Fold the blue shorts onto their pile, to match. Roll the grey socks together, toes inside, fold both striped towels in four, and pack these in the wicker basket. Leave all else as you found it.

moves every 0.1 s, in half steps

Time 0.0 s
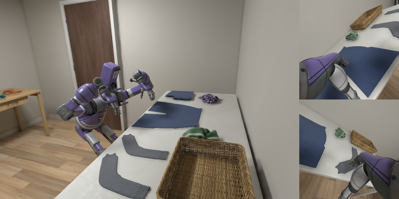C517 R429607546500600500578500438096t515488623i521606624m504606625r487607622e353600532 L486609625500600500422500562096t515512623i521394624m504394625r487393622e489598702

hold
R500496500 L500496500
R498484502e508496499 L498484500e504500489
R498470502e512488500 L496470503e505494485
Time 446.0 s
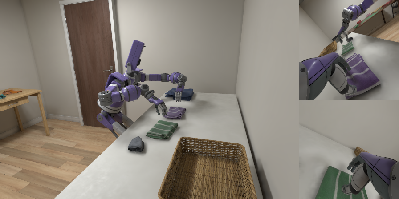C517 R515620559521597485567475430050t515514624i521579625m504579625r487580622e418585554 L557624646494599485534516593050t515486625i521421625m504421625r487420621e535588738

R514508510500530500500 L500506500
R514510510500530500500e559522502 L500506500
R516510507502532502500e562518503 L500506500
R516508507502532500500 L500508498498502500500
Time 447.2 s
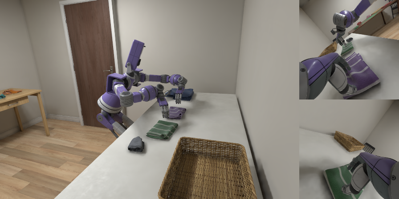C517 R524626564509597478508477403050t515514624i521579625m504579625r487580622e454587558 L557628645493598482535520592050t515486625i521421625m504421625r487420621e535591738

R509512504500530498500e543444515 L500508498
R509512504500530500500e546454520 L500510498498500502500
R509512504502532498500e547462524 L500508498
R509514506502532498500e543468525 L500508498498502500500
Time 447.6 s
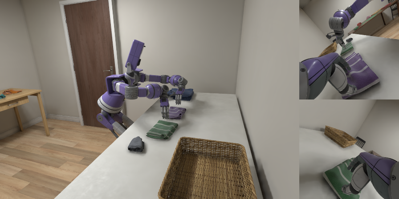C517 R525628564506597476485477404050t515514624i521579625m504579625r487580622e463577562 L557630645492598481535521591050t515486625i521421625m504421625r487420621e535592738

R509514504500532498500e541478525 L500508498498502500500
R511512504500530498500e541482527 L500508498
R509512504500528500500e535486524 L500512500498500500500
R507510505500524500500e528490521 L502506500
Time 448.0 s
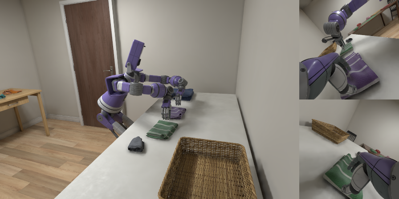C517 R527631565502597475465478409050t515514624i521579625m504579625r487580622e471573567 L557632644492598480536522591050t515486625i521421625m504421625r487420621e534594737

R505510503500518500500e521496516 L500506500
R504508501500512500500e516502511 L500504498
R502504500500506500500e507500505
R500500500
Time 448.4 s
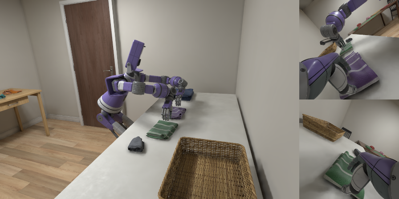C517 R528633566499597475456477413050t515514624i521579625m504579625r487580622e474573570 L557633644492598479536522591050t515486625i521421625m504421625r487420621e534595737

hold
hold
hold
hold
R500518498e502502502 L500516500
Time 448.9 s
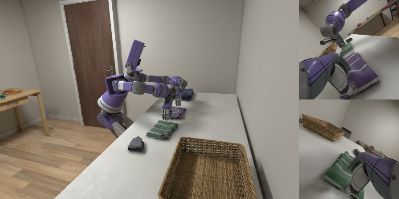C517 R528632566499597475456477413050t515514624i521579625m504579625r487580622e474573570 L557633644492598479536522591050t515486625i521421625m504421625r487420621e534594737

R499534496e507502505 L500534500
R497542494e507506505 L500544500e497516496
R499538496e505510503 L500540500e497512496
R499532496 L500530500
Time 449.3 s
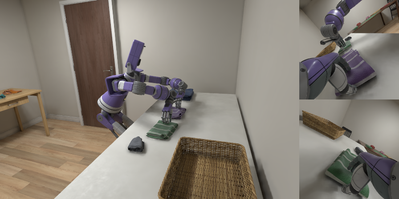C517 R528640565499597475456477413050t515514624i521579625m504579625r487580622e475574571 L557640644492597479536522591050t515486625i521421625m504421625r487420621e534597737

R500524498 L500524500
R500514498 L500514500
R498508500 L500508500
R498506500
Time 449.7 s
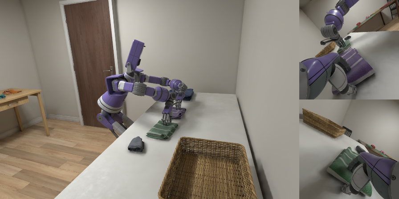C517 R527643565499597475456477413049t515515624i521579625m504579625r487580622e476575571 L557643644492597479536522591050t515486625i521421625m504421625r487420621e533599737

hold
R500506498 Lt500500499
Li500500501
hold
Rt500505500i500496500m500496500r500495500 L500504500498500502500t500495500i500504500m500504500r500504500
R497506496498502502500i500495500m500495500 L500504498496500503500i500505500m500505500r500505500
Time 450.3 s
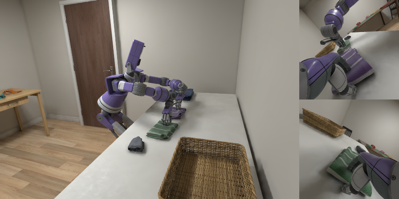C517 R527643565500597475456478413049t515515624i521579625m504579625r487579622e476576571 L557643644492597479536522591049t515485624i521422626m504421625r487420621e533599737

R497506494494502503500r500495500 L499504496494500503500i500506500
R497506496494500503500t500504500i500496500m500495500r500495500 L499504494t500496501i500505500m500505500r500505500
R497506496494500503500t500504500i500496500m500495500r500495500 L499504496496500503500i500506500m500505500r500504500
R497506494494500503500i500496500m500495500r500495500 L499506494494500503500t500496500i500506500m500505500r500505500
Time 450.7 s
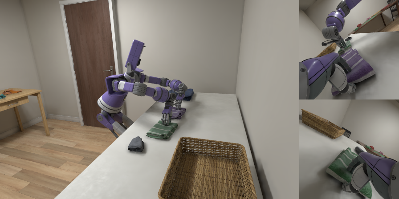C517 R527643564498596472456474414039t515520624i521574625m504573625r487574622e477576571 L556643643491597476536526590039t515481625i521427626m504426625r487427621e533600736

R499506494494500503500t500503500i500496500m500495500r500495500 L497506494494500503500t500495500i500506500m500505500r500504500
R499506494494502503500t500503500i500496500m500495500r500494500 L497506494494500501500t500495500i500507500m500505500r500504500
R497506494t500503500i500496500m500495500r500494500 L497506494494500501500t500496500i500507499m500505500r500504500
R497506494496500503500t500503500i500496500m500494499r500494500 L499506496494500503500t500495500i500508499m500505500r500504500
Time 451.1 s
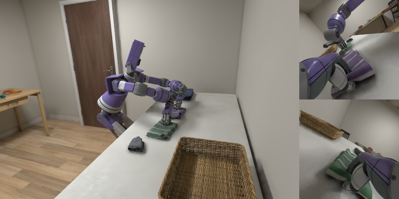C517 R527643563496595469455471415032t515522624i521570625m504569626r487568622e477576572 L556643642490595472535530589029t515476625i521433626m504432626r487432621e533602737

R497506494494500503500t500504500i500495500m500494499r500494499 L499506496494500503500t500495500i500508499m500506500r500504500
R499508494494500503500i500495500m500494500r500493499 L497506494494500503500t500495500m500506500r500504500
R499508494494502503500t500504500i500495500r500494499 L497506494494500503500t500495500i500507500m500506500r500504500
R497508494494502503500t500504500i500494500m500495500r500494500 L497506494t500494499i500507499m500506499r500504500
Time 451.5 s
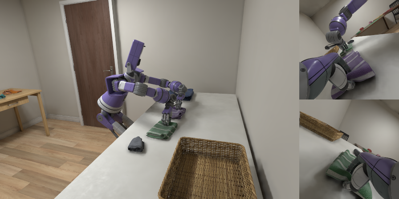C517 R526643562494594466456467417026t515524624i521565626m504565626r487562622e478577572 L556643641488594468535534587021t515473625i521438626m504437626r487436621e532603737

R497508494494500503500t500505500i500494500m500494499r500495500 L499508494496502503500t500493499i500507499m500507499r500504500
R497508492494500503500i500493499m500494499r500494500 L497508494494502503500t500498499i500505499m500507499r500505500
Rt500505500i500493500m500494500r500494500 L497508496494500503500i500503499r500505500
R499508496t500505500i500493500m500495500r500494500 L497508496m500507499r500505500
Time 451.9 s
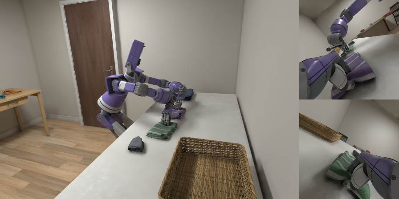C517 R525643561493592462456463418017t515527625i521560626m504560625r487557622e479577573 L555643641486593465534537586018t515474625i521441626m504441626r487441622e532604736

Rt500506500i500493500m500495500r500494499 Lm500507499r500505500
Rt500507500i500491499m500494500r501493499 Lt501494499i499504499m500503499r500506500
Rt500502499i499490498m500493499r501497499 Lt502477494i499512496m501507496
Rt500509498i499492498m500497499r501497499 Lt504463486i498520492m501511494r500504500
